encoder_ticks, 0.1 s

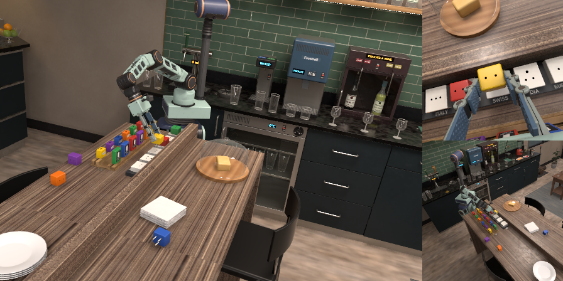R joints 53 59 39 49 2 77 -90, 639 -274 121, 31 48 -82, 85 -53 1, 47. Torso joints 452. Base. Camera 2335 -579 842, -87 30 -39, 28 95 12
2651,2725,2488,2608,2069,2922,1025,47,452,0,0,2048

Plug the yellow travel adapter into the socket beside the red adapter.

2652,2739,2488,2601,2074,2920,1024,38,452,0,0,2048
